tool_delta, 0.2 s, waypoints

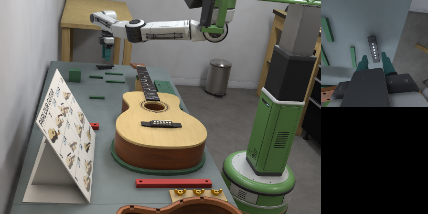R -226 694 2127, 0 100 0, -42 0 91, 42. Base. Camera 1624, 5 41 91, 99 -12 0

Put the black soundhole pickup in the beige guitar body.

R504502538500500500500 B500500500
